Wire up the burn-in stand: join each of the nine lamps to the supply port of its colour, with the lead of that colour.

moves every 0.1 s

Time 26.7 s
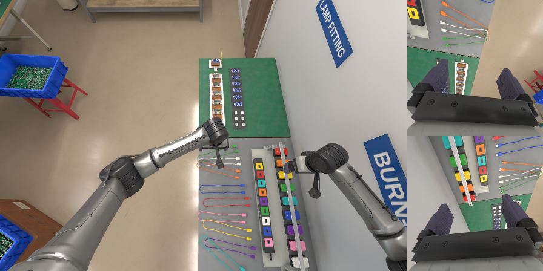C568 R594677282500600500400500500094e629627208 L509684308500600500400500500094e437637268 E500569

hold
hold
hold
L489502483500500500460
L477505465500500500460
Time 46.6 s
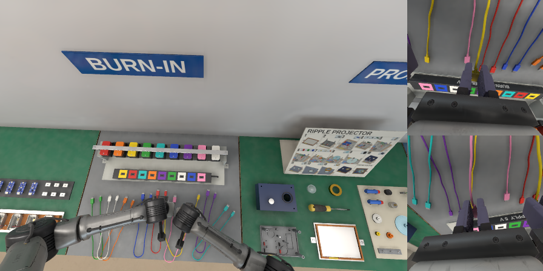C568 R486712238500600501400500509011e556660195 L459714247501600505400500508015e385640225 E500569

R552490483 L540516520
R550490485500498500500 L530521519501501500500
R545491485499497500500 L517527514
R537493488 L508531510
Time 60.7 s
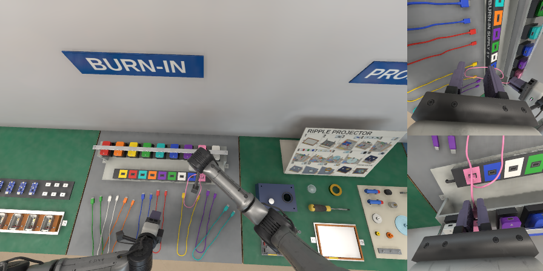C568 R496704288501600502400501504011e555657231 L449700237499580560529442577038e374633202 E500569

R499500508
R500500506
R500500505
R500500505
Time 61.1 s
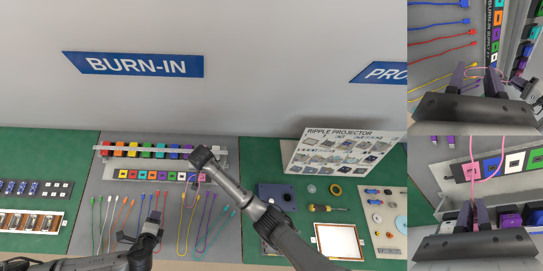C568 R496704291501600502400501504011e554657233 L449700237499580560529442576038e374633202 E500569

R500500508
R501500510
R501500512
R501500513
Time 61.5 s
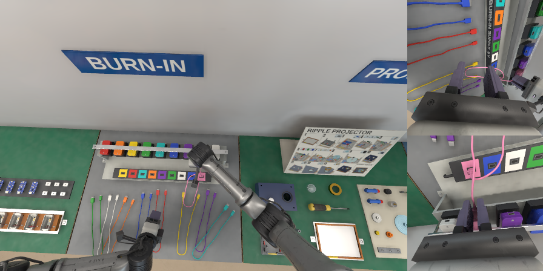C569 R496703292501600501400501504011e553656235 L449700237499580560529443577038e374633202 E500569

R501500513
R501500512501500500500
hold
hold
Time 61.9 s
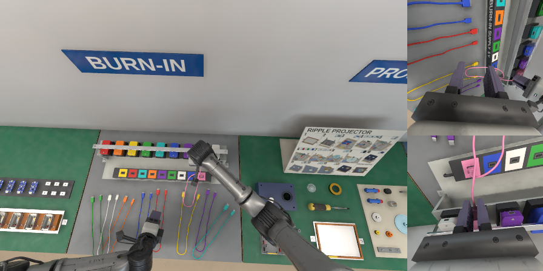C569 R496703293502600499400502504011e553656236 L449700237499580560529443577038e374633202 E500569

R500501508
R500501504
R500500502
R500500499
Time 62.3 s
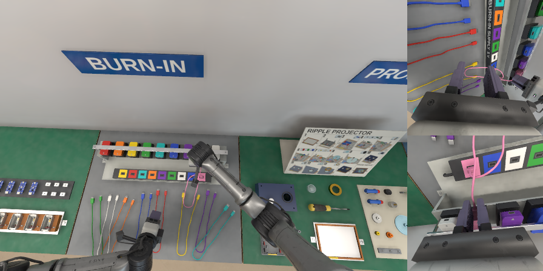C568 R496703293501600501400501504011e553656235 L449700237499580560529442576038e374633202 E500569

hold
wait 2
R500500500500500500511
hold
hold
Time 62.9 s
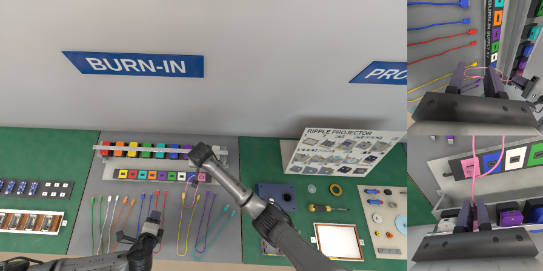C568 R496703293501600501400501504011e553656234 L449700237499580560529442576038e374633202 E500569

hold
hold
hold
hold
hold
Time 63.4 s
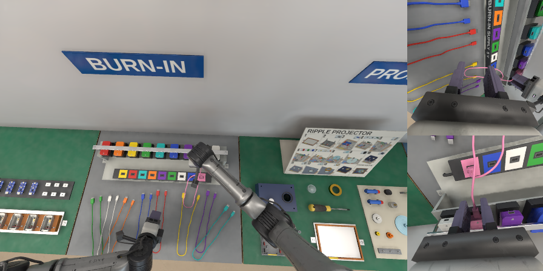C568 R496703293501600501400501504022e553656234 L449700237499580560529442576038e374633202 E500569

R500491497 L485500498495489493500
R499482492 L471501496491478486500
R496477479 L463500494489472483500
R493479466500500500512 L464500494489471483500
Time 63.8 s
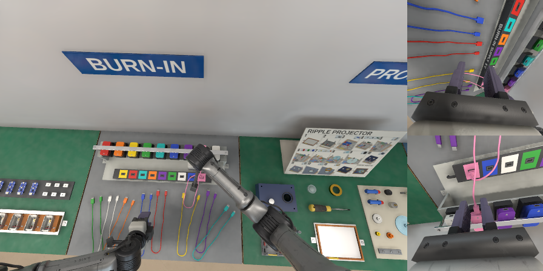C568 R495696287501600502400501504022e554657232 L438700236497587550494450586038e368626200 E500569

R488492456 L466500494488471483500
R481506451e497507471 L467500495489471484500
R475517449e493506470 L474500496489470486500
R474521448e490504469 L483501495489469489500
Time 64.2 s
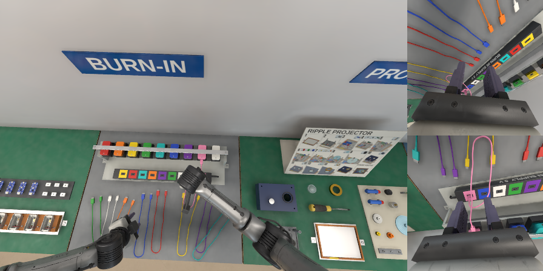C568 R487699267501600501400501504034e553659220 L426700234499594534449470581038e359614199 E500569

R473523448499500501500e488503468 L492501497489468491500
R473523449e488501469 L497501498490468494500
R473524450e487500471 L500501498490468495500
R475525453 L500500497489468495500
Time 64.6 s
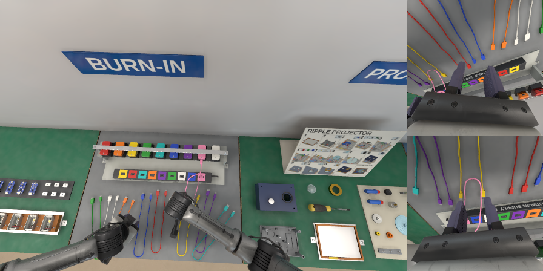C568 R476709246501600501400501504034e548660208 L424700233496598519416486552038e359615199 E500569

R482529465 L500500497489467494500
R489532479 L500500498490468494500
R496532492 L501501499491471495500e501502502
R499528497 L501500499492476496500
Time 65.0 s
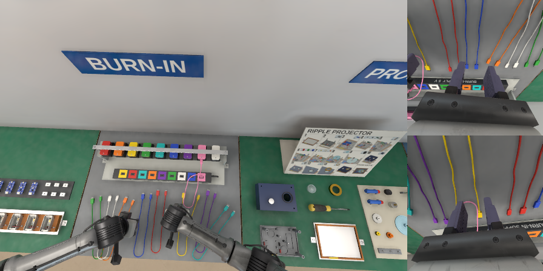C568 R472721238501600501400501504034e544660203 L425700232499600503401498512038e360616199 E500569

R500516501 L500500500495486498500
R500506501 L500500500498495499500
hold
L500500500
R500501500499500500483
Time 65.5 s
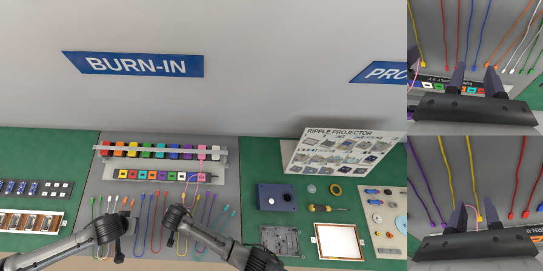C568 R472724238500600501400500504034e543660203 L425700232500600500400500504038e360616199 E500569

R500507500
R500513500
R500517500500500501500
R499519500
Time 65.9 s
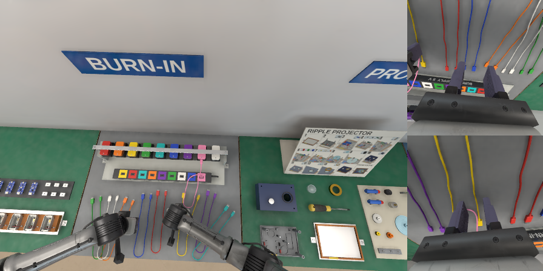C568 R472729238500600500400500504026e542659204 L425700232500600500400500504038e360616199 E500569

R499517500
R499513500
R500510500
R501508500
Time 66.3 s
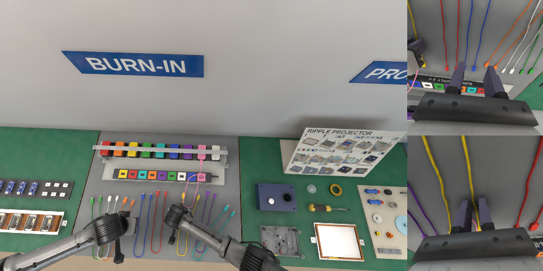C568 R472735238500600500400500504017e540659205 L425700232500600500400500504038e360616199 E500569

hold
R500501500
hold
R500500500500500500483
hold
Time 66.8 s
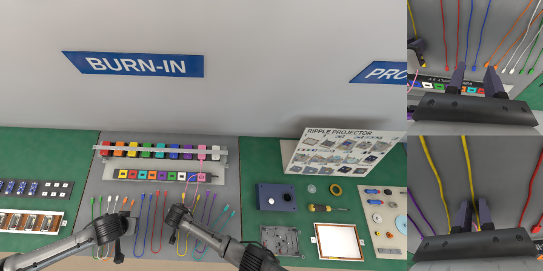C568 R472736238500600500400500504017e540659205 L425700232500600500400500504038e360616199 E500569

hold
hold
hold
hold
R500499497
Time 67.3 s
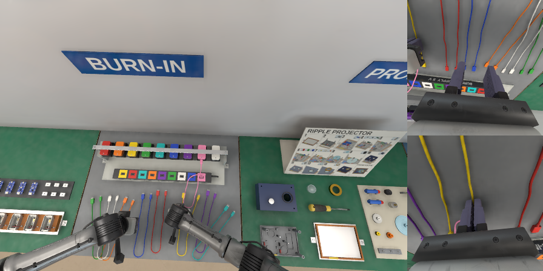C568 R472736238500600500400500504002e540659205 L425700232500600500400500504038e360616199 E500569

R500496492
R499494484
R499495475e505500487
R498497469e505500484
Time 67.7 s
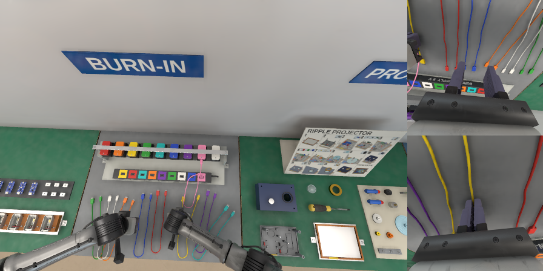C568 R472734232500600500400500504002e542659201 L425700232500600500400500504038e360616199 E500569

R498499466
R498502468
R499504475
R500505485500500500513
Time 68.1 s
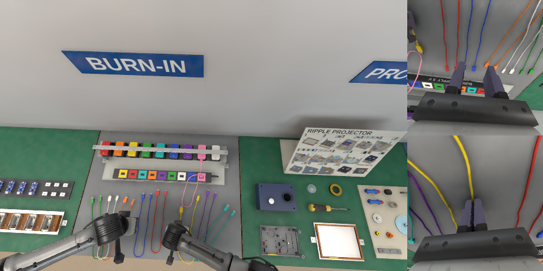C568 R471734220500600500400500504002e543659194 L425700232500600500400500504038e360616199 E500569

hold
R500501498
hold
hold
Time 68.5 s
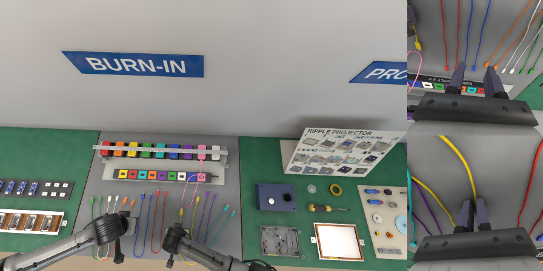C568 R471735218500600500400500504014e543659193 L425700232500600500400500504038e360616199 E500569

hold
R500495501500500500519
R501488502500501500500
R506483507500503500500
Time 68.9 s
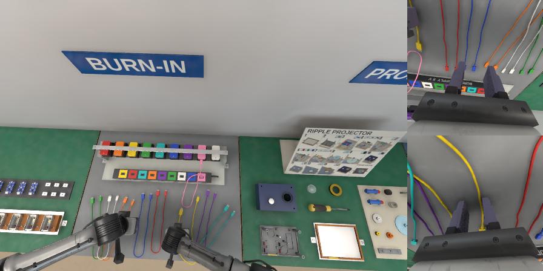C568 R471733219499600500400499505033e543659193 L425700232500600500400500504038e360616199 E500569

R514483516500507500500
R521485525500510500500
R526488531500512500500e519503507
R527490532500512500500
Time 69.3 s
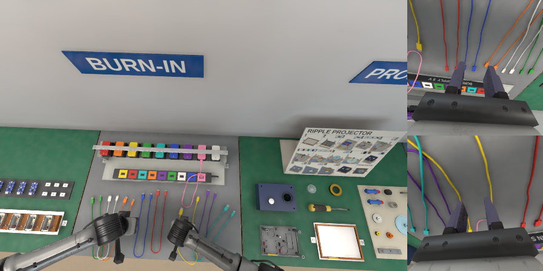C568 R478727227499600500401499517034e550659193 L425700232500600500400500504038e360616199 E500569

R525492530500512499500
R517494521500509499500
hold
hold
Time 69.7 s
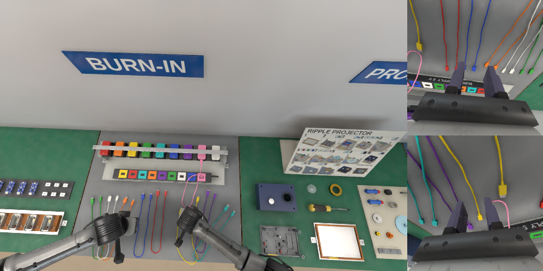C568 R486724236500600500404500529034e554660195 L425700232500600500400500504038e360616199 E500569

R500500500
R500500500
R502501505
R504503513
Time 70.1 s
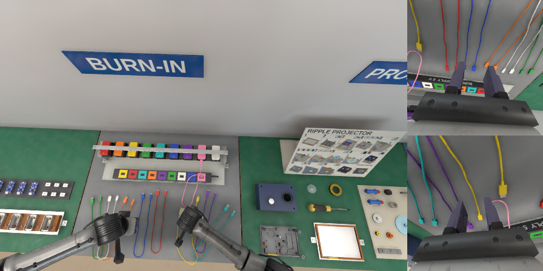C568 R486724237500600500404500529034e554660195 L425700232500600500400500504038e360616199 E500569

R507504524500499501500
R509505530
R509506531500499500500
R508506527
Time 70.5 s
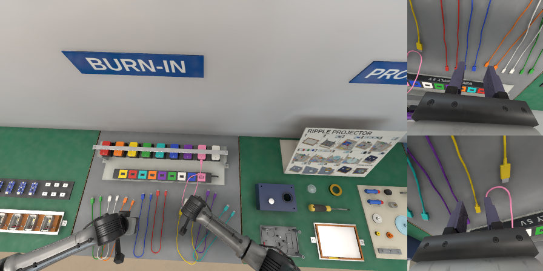C568 R489726247500600500404500528034e554661202 L425700232500600500400500504038e360616199 E500569

R505503519500499500500
R503501509
hold
hold
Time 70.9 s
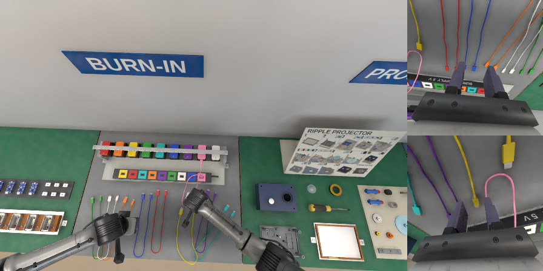C568 R491727253500600500404500527034e554661205 L425700232500600500400500504038e360616199 E500569

hold
R502503499500500500484
R503507498
R503511498
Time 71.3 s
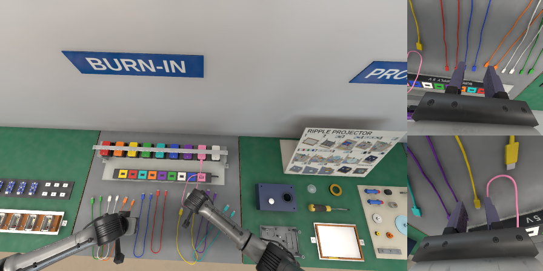C568 R491729252500600500404500527034e555661205 L425700232500600500400500504038e360616199 E500569

R501513500
R499513501
R498511501
R498509500e498500505
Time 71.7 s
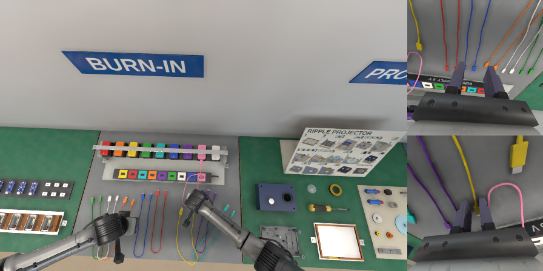C568 R491734252500600499404500527018e553661206 L425700232500600500400500504038e360616199 E500569

R499507500
R500505501
hold
hold
R500500500500500499481
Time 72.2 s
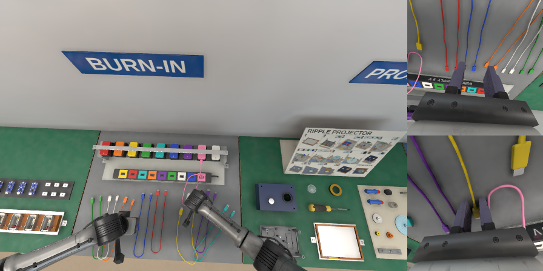C568 R491736252500600500404500527018e553661207 L425700232500600500400500504038e360616199 E500569

hold
hold
hold
hold
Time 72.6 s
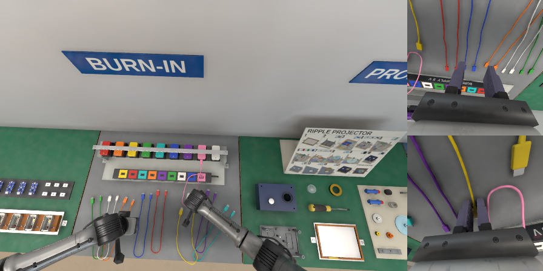C568 R491736252500600500404500527011e552661207 L425700232500600500400500504038e360616199 E500569

hold
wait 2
R499491497 L516505502501501500500
R498480494 L534510505501502500500
R500466492 L550515506502503500500
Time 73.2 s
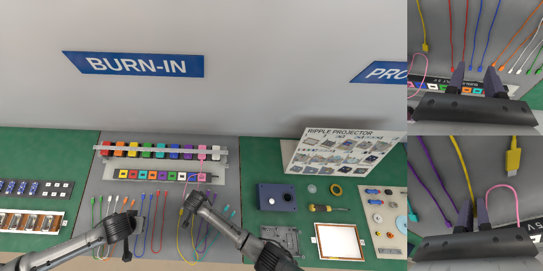C568 R490730251500600500404500527011e553661206 L433703233500600501400500506038e364622199 E500569

R502457493500499500500 L556517507502503500500
R508454495500497500500e518500492 L557517507503504500500
R519456497500494500500e526499496 L558517508503504499500
R534462498500490500500e537498498 L557518508503504499500
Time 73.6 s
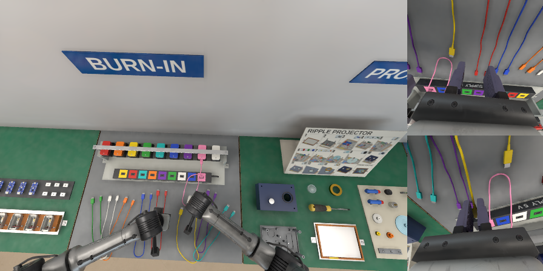C568 R495712249500600500402500522011e560661202 L456710236501600505401500511038e383641199 E500569

R544468499500487500500e545496499 L552520507502503500500
R545474499500487500500e546494501 L539525505501502500500
R538480500500489500500 L523529503501501500500
R521488500500493500500 L508531501
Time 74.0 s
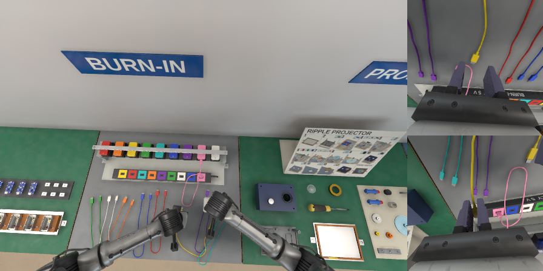C568 R512702249500600501400500505011e578658202 L470721238500600507401499514038e398651201 E500569

L501527500
R500500500 L499517500
hold
hold
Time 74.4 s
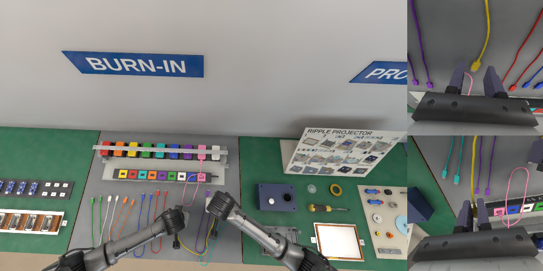C568 R513702249500600500400500504011e580658202 L471727238501600507401500514038e401652201 E500569

hold
L498502501500507500488e495498508
L497504501500513500500
L496508502499515500500
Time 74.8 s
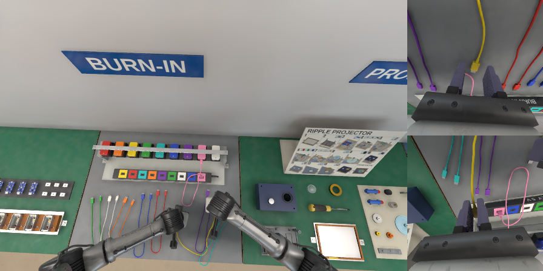C568 R513702249500600501400500504011e580658202 L470728238501600507403500525031e400652204 E500569

L497511501499512500500
L498513500500507500500
L499513500500503499500
L500511500
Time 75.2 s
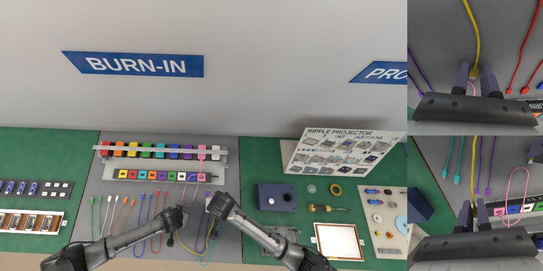C568 R513702249500600500400500504011e580658202 L469733238503600506406500534026e400652206 E500569

L500509500500500500500
hold
hold
L500500500
L500500500500500500474
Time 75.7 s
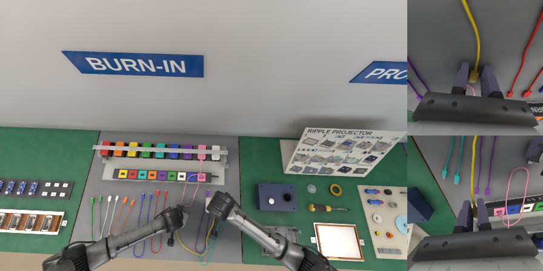C568 R513702249500600500400500504011e580658202 L469735238502600506406500534026e401652206 E500569

hold
hold
hold
hold
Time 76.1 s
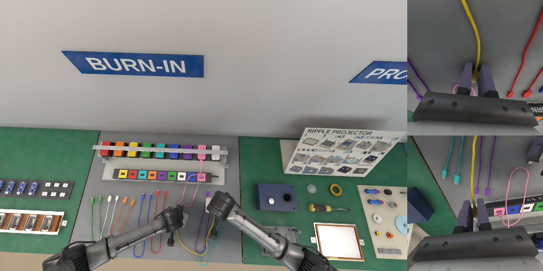C568 R513702249500600500400500504011e580658202 L469735238502600506406500534015e401652206 E500569

hold
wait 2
R500498508 L499491497500501500500
R501495516 L498481495501503500500
R501493524 L497469495505509501500
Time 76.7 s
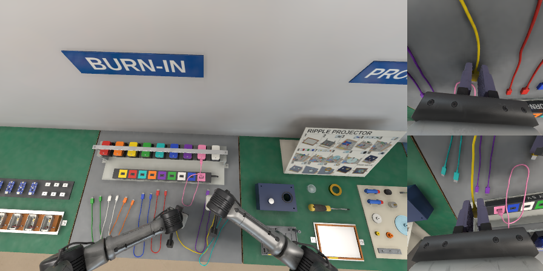C568 R513701252500600500400500505011e579658204 L469731237503600507407500536015e399651206 E500569

R501492526 L498462497509516502500
R501492528 L500458499513523504500e481490507
R501491529 L500459501514527506500
R501491529 L498464502515528508500
